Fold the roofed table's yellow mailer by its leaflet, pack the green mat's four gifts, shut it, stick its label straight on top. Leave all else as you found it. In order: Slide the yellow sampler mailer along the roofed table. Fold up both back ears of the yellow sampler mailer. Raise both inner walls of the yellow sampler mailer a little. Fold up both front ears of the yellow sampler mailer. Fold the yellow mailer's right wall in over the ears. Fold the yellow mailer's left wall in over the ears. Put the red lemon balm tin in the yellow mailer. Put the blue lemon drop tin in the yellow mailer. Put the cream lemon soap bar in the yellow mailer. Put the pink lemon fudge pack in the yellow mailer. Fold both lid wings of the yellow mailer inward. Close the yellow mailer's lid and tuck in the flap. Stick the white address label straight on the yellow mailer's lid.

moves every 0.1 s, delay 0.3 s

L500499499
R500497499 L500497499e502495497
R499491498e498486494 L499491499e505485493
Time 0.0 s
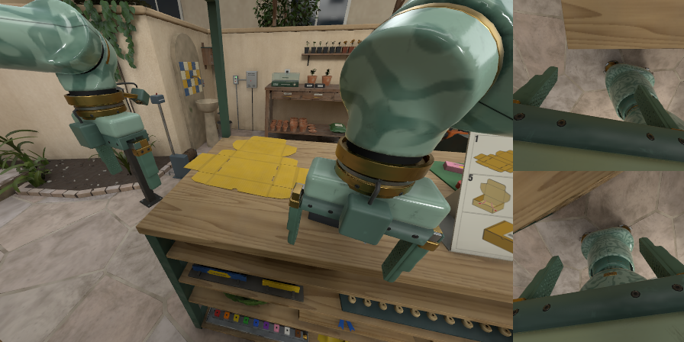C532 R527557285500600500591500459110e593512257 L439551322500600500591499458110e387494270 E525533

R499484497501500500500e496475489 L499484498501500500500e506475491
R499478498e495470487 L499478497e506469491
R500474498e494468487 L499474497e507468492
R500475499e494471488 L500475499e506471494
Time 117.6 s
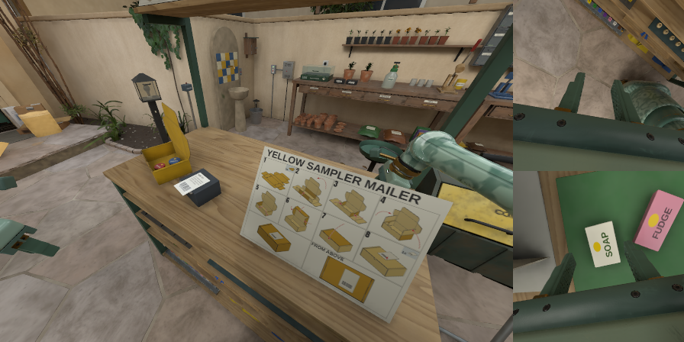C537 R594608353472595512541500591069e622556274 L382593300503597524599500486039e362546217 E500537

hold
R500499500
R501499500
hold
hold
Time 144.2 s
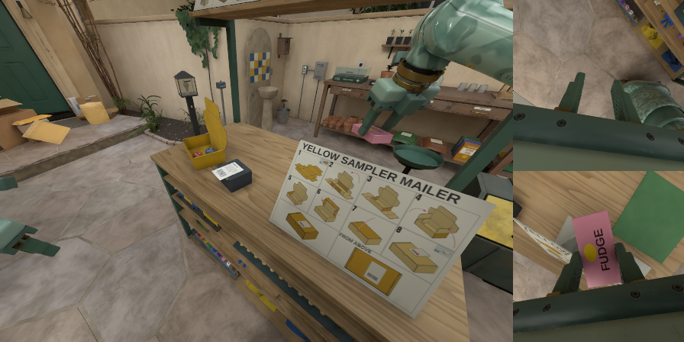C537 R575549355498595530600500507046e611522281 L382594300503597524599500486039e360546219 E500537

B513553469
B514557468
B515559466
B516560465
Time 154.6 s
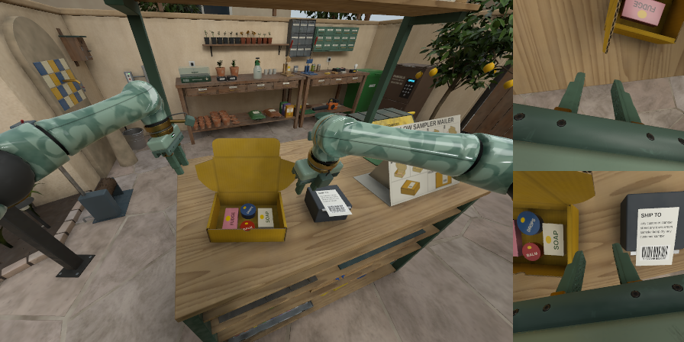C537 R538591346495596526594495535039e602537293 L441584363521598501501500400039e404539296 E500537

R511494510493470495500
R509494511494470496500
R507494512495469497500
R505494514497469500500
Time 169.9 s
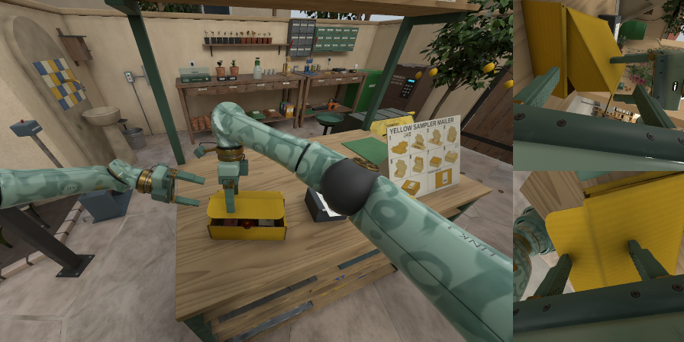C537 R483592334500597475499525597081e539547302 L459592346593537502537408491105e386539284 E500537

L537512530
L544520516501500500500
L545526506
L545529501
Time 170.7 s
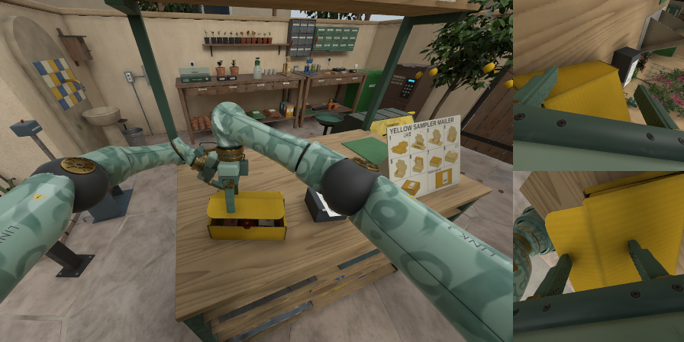C537 R483592334500597475499525597081e539547302 L487605370584555500555416501110e427550303 E500537

R501507506519500500500
R501507508520500500488
R500507509520500500500
R500508508519500500494
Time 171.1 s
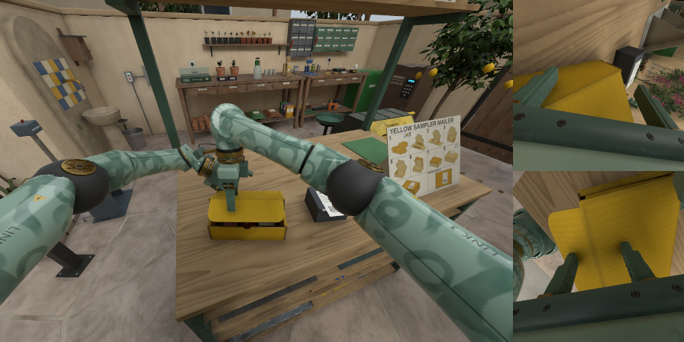C537 R483594335500599489499511599061e545550303 L489606368584555501555416500110e424548303 E500537

R501508506517500500500
R501507504514500500500
R501510501514500500500
R501515498515500500504
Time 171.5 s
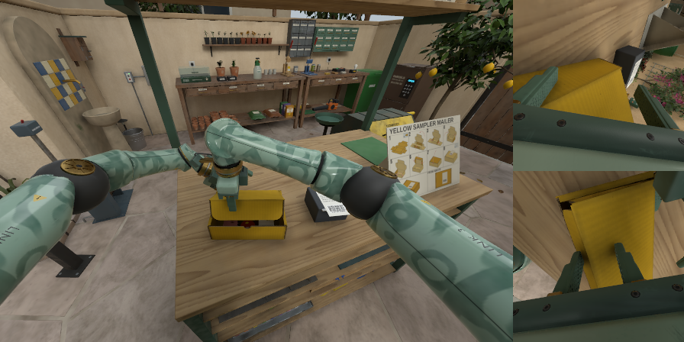C537 R483596338500599517499483599045e551554304 L488606368584555501555416500110e424548303 E500537

R501516496515500500500
R501517495513500500500
R500514491504500500500
R500510486492500499524
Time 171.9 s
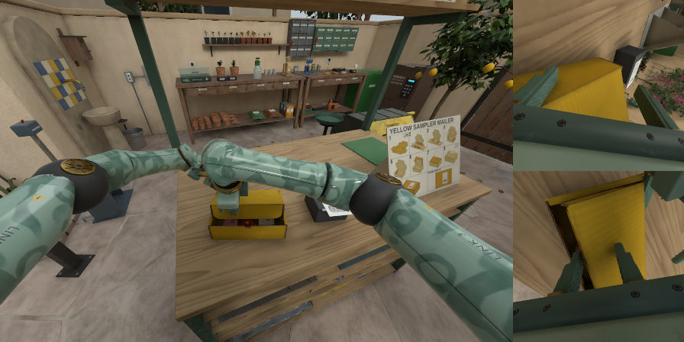C537 R483601337499593537499463593045e555558304 L489606368584555501555416500110e424548303 E500537

R500505488489500499500
R500502493492500500500
R500505495493500500500 L486494501
R500507496493500500500 L467487504
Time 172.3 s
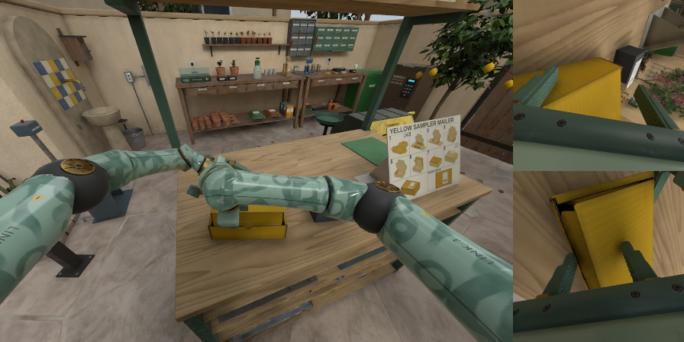C537 R483606333500593538499462593070e555560303 L489606368584555501555416500110e424548303 E500537

R500508496493501500500 L455484504
R500509496493501500500 L453484501
R500509497492500500500 L454485497502504501500
R500508498492500500500 L455486493506508503500
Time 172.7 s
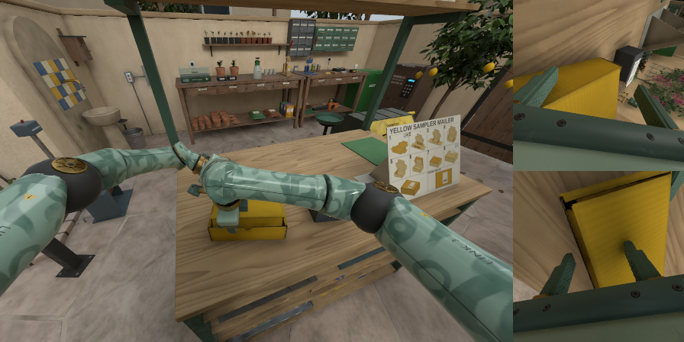C537 R483608331500596529499471596070e555561303 L479603369584554501554416500110e418546302 E500537

R500509499493500500500 L462489491511514505500e486496493
R500509499495500500500 L471492489516519507460
R500506499497500500500 L479496488517521508460
R501503499498500500500 L483496488518521509460
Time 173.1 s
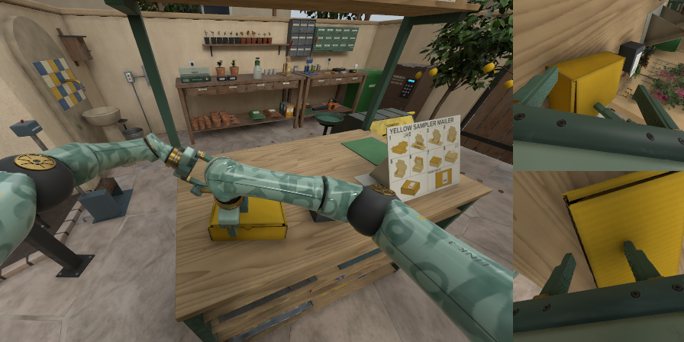C537 R483611330500598518499482598069e553563302 L459597368582557499556418490110e410543299 E500537

L484496488518521509468
L484496488517521508500
L484497488517521508500e486490493
L484497489517521509500e484489489
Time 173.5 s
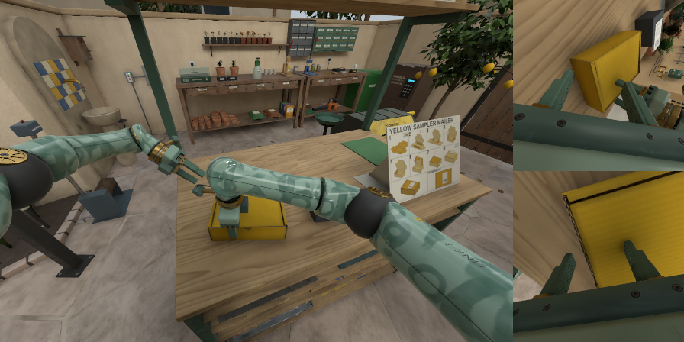C537 R483613330500599515499485599070e553563302 L450595363573568492556433452049e406538297 E500537

L484496489518521509500
L485496489518521508500
L484496489517521508500
L484496488517521508500
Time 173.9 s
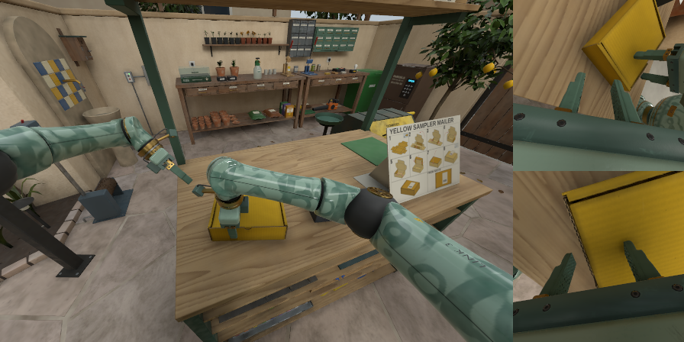C537 R483613330500599515499485599070e553563302 L443593358561579490543457421038e399532293 E500537

L484496488517521508500
L484496489517520508500
L489497492512514506500
L496499497505506502500
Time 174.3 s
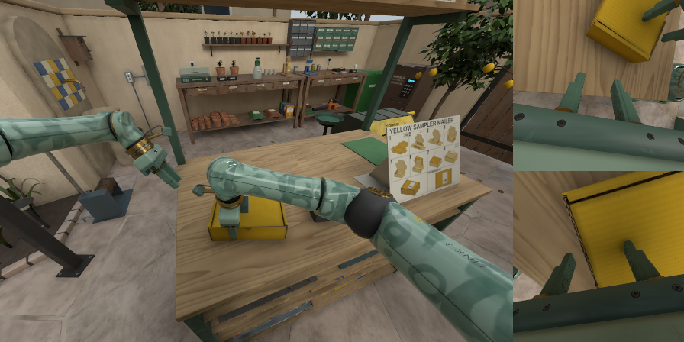C537 R483613330500599515499485599070e553563302 L436592352549587495517485403038e391527286 E500537

hold
hold
hold
hold
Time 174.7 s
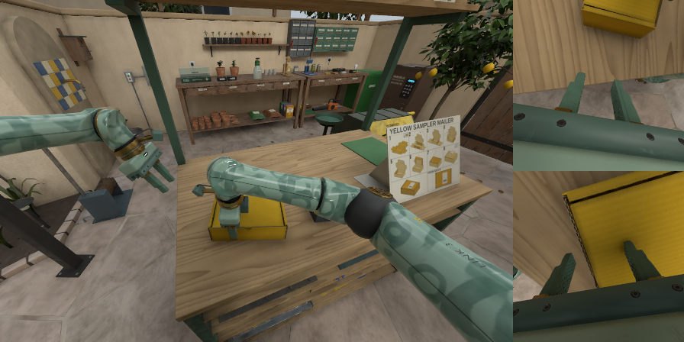C537 R483613331500599515499485599070e553563302 L432591350543591501501501400038e387525282 E500537

hold
L501500500
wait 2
R504481500500502500500
R511461501502505502468
R527462505507512505500
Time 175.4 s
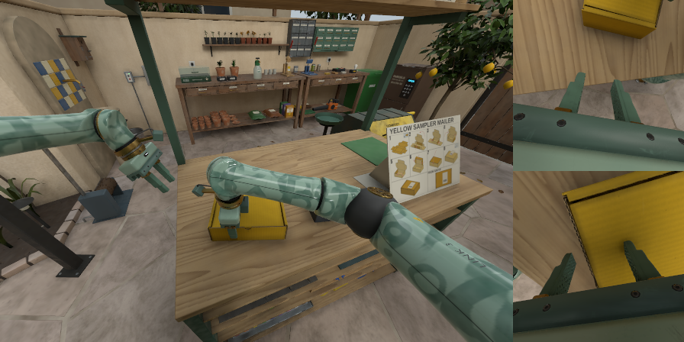C537 R483613330500599515499485599070e553563302 L432591350543590501501500400038e388525282 E500537

R542475507511519508500e550491500
R550483509513523510500e557499495
R553487509514524510500e557500490
R552489509515524509500e553500486
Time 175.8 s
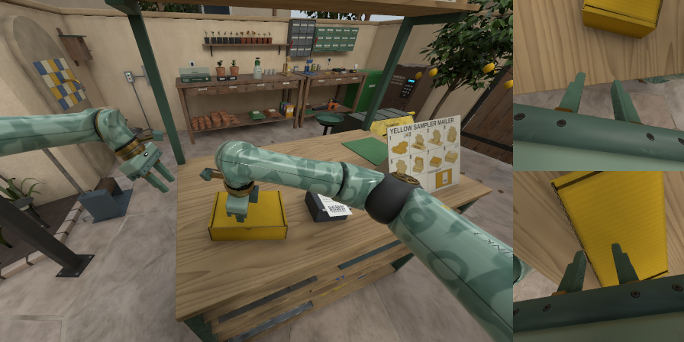C537 R494599332496597525517476595038e567556304 L432591350543590501501500400038e388525282 E500537

R551489509514524511500e550502482 L500499499
R549492505510524515500e551507477
R545494502505523520500
R538498499500520525500
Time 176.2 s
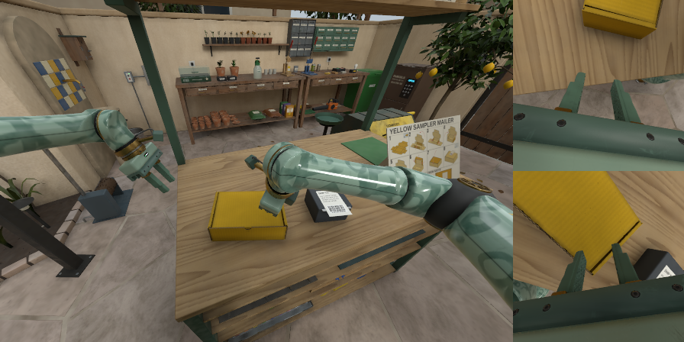C537 R514595336494589545549463579038e585556300 L432592350543590501501500400038e388525282 E500537

R531501496497516528500
R526503493495514529500
R523504492494513530500
R521504492494512530500
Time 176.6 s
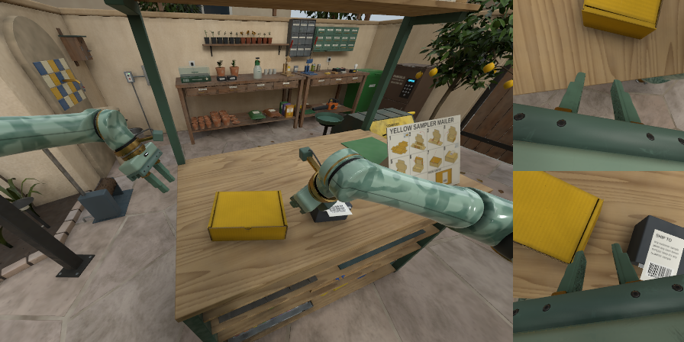C537 R532593337482583553581483555038e607560288 L432591350543590501501500400038e388525282 E500537

R521504492494512530500
R521504493494512531500
R521504493494512531500
R521504492494512531500
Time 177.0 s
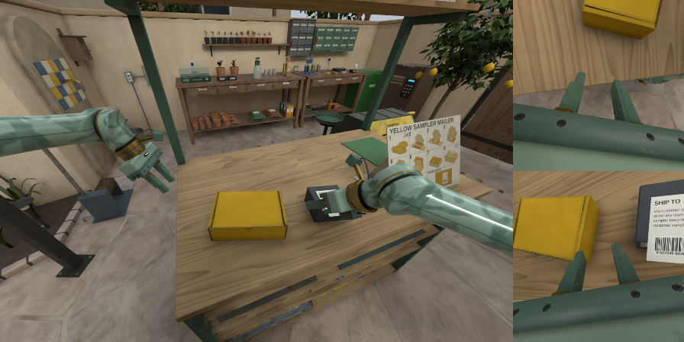C537 R542594334456574552589527537038e624564268 L432591350543590501501500400038e388525282 E500537

R520504492494511530500
R516502494496510525500
R513501496497508520500
R511501496497507517500
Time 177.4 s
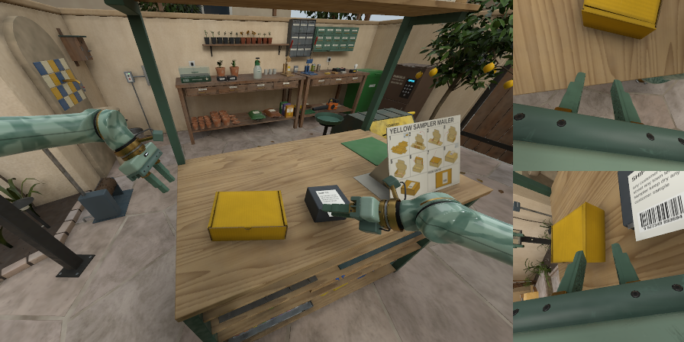C537 R553597330434551556568571515038e635559245 L432591350543590501501500400038e387525282 E500537

R511502497497507516500
R510502497497506516500
R510502496497506516500
R510503495497506516500
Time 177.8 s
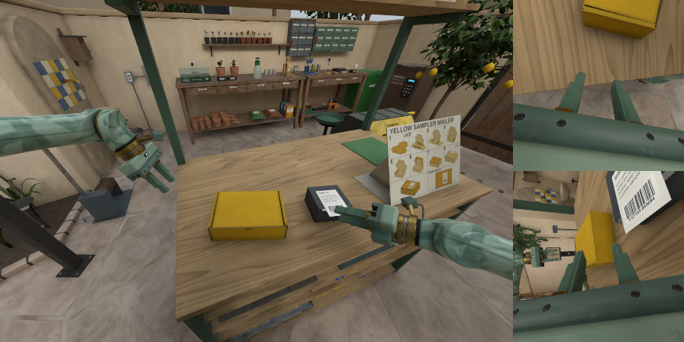C537 R558598328430537561550587505038e637556239 L432591350543590501501500400038e388525282 E500537

R512503495497507518500e488540470
R516503494496509524500e478553461
R518503493495510524500e474550462
R511502496497506513500e483528478
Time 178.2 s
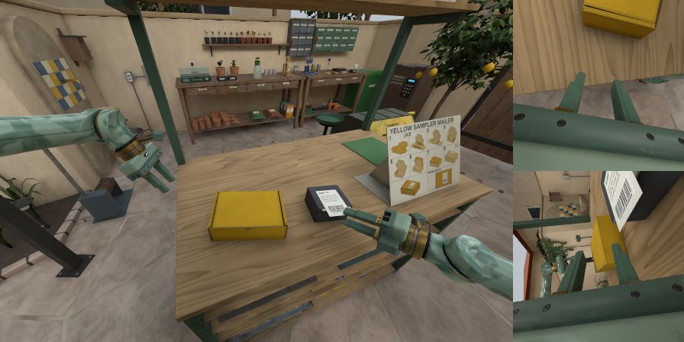C537 R563599326429520567524597496038e634570227 L432591350543590501501500400038e388525282 E500537

Re494509494
hold
hold
R505509506499500500491 L516501502501500505500
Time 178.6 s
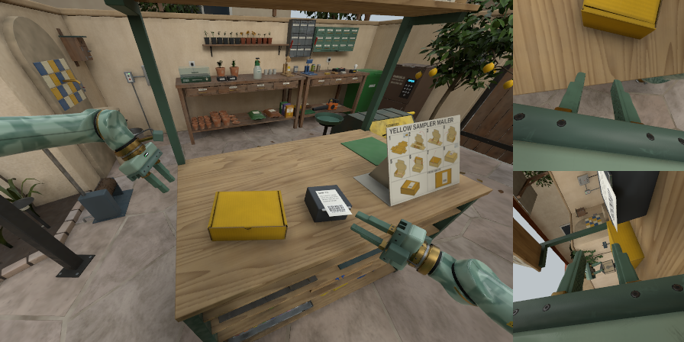C537 R568600325432509573502599490038e627583217 L432591350543590501501500400038e388525282 E500537

R510519514498500500500e489518509 L532502505502499510500
R508522519498500500500e485524512 L539502507502499512500
R501519521498500500500e485522516 L539502507502499512462
R490511521e489515521 L537503506502498511500e533493519
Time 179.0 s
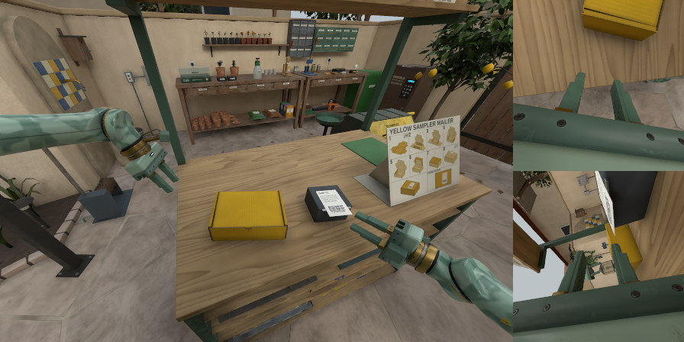C537 R570604328432510573502599488029e625587219 L439592351536593502502501400038e392523285 E500537

R484505520499501500471 L537502506502498511500e535495518
R489502513 L538503507502499511500e539494516
R497499504500500499500 L538502507503499511500e543495516
R499494503 L537503507503499511500
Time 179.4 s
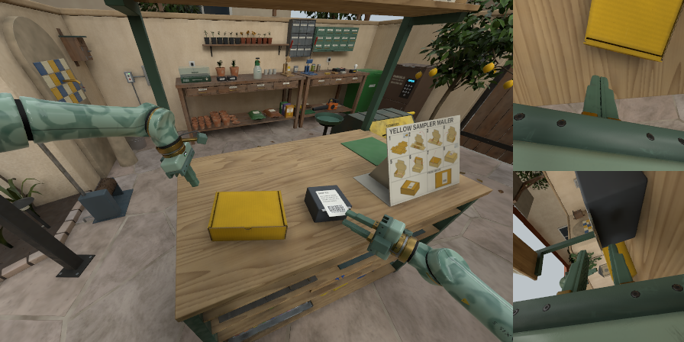C537 R567610337432511573501599486000e620594228 L456594354519598505503504400000e407519294 E500537

R499484503 L534503508502499510500
R498466505 L522501505501499506500
R495456504500500500500
R480463500500502500500 L499500499
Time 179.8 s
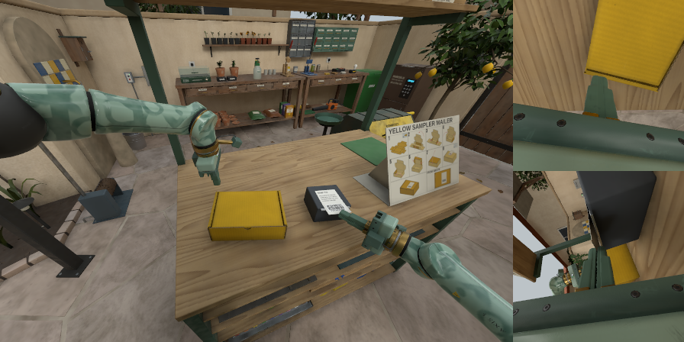C537 R566607338432511573502599486000e622592229 L472595357502600508504508400000e426518300 E500537

R464479498500503500500
R462489498501503500500
R466495497501503501500e507472531
R469499496500503500500e500485527
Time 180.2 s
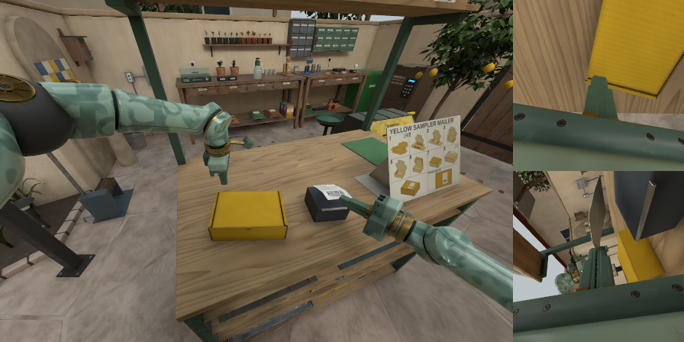C537 R558592340434512574502599486000e631577237 L474595358500600509504509400000e429518300 E500537

R465502497499502499500e493495529
R455503497499502499500e486506534
R448505497e479515537
R447507498
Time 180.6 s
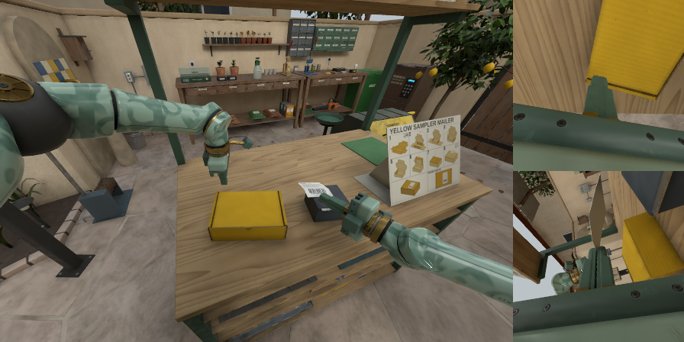C537 R543591339437511577501599487000e631570250 L474595357500600509504509400000e429518300 E500537

R447505498
R448505497 L500499499
R448505498
R447506498
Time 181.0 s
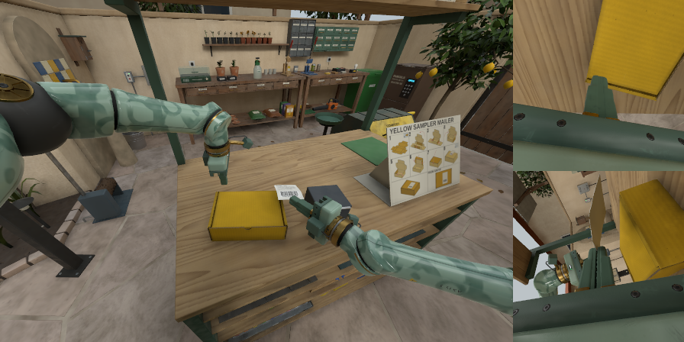C537 R520594338438511578501599486000e619578266 L474595357500600509504509400000e429518300 E500537

R460504498
R482501498
R497500499
hold
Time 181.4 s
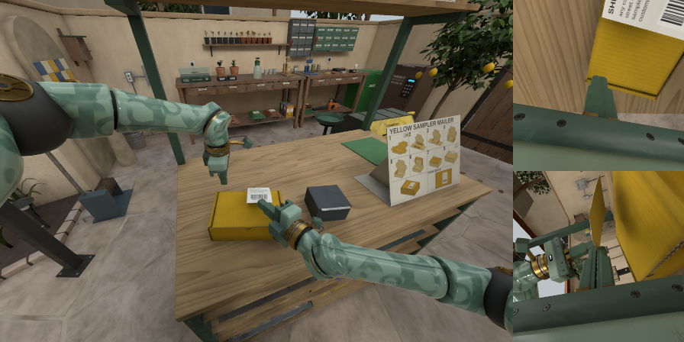C537 R499596337439511578501599486000e603586276 L474595357500600509504509400000e429518300 E500537

hold
hold
hold
L499499499
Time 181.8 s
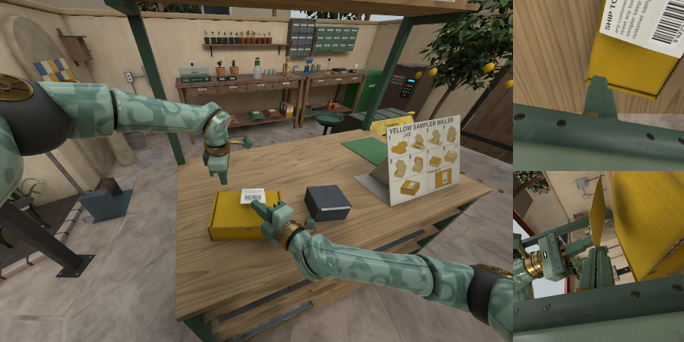C537 R498596337438511578501599486000e602587277 L474595357500600509504509400000e429518300 E500537

hold
hold
hold
R501506495 L520505500
R502514490 L540511501499501500500
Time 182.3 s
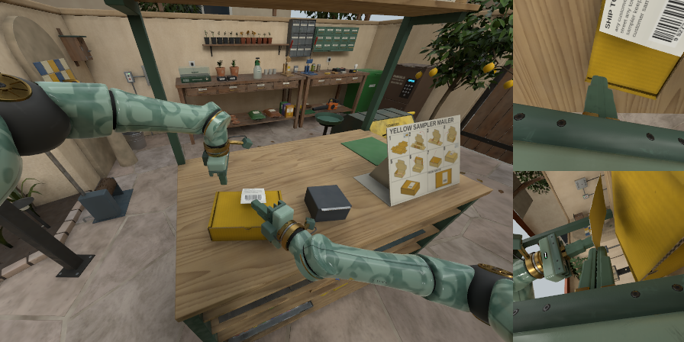C537 R498596337438511578501599486000e602587277 L473595357500600509504509400000e428518300 E500537

R503517489 L547514500498501501500
R501517491 L545515500498500500500
R499516493 L536522500499500500500
R499514495 L525528500
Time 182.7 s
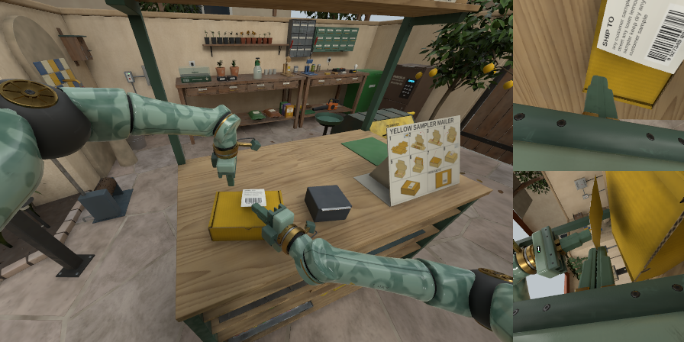C537 R498599335438511578501599486000e602589275 L482597358500600508503508400000e436521302 E500537

R500508497 L513525500
L504516500
L500507500
R500499498500499500511 L499503500
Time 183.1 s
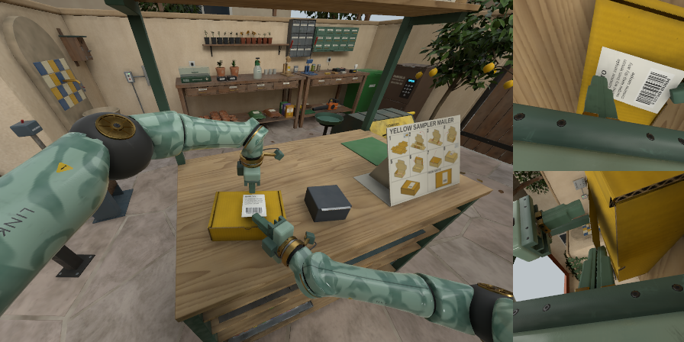C537 R498607332438511578501599486000e602593270 L498609358499600505503505400000e453533303 E500537

R500499493
R501500487
R501500483
R500498483
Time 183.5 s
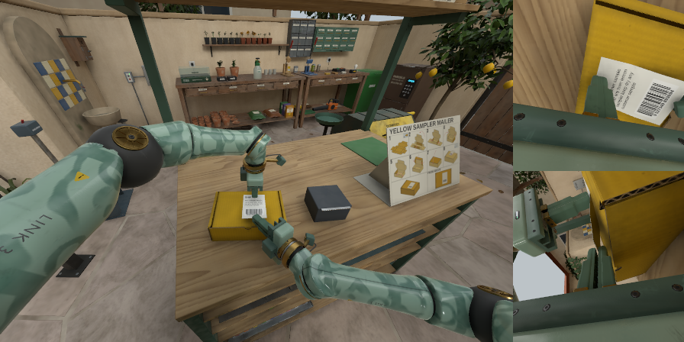C537 R498607332438511578500599486010e602593271 L499611358500600506503506400000e453534304 E500537

R498497485
R498499489500500500529
R498504496
R499507502 L500503498
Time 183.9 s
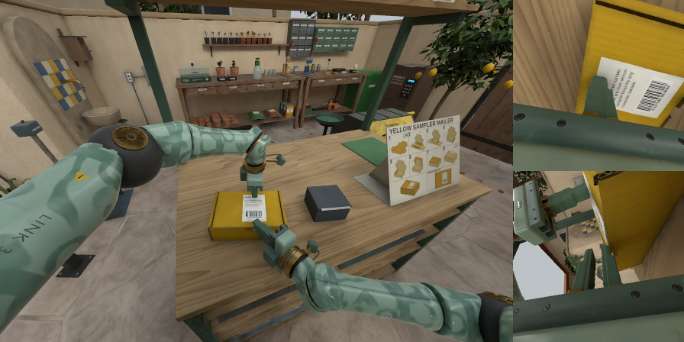C537 R499606325438511578501599486011e603595267 L499611358500600506503506400000e453534304 E500537

R500506507 L500503488
R500502509 L500504477499500500500
L500504470
R500500505 L501505468
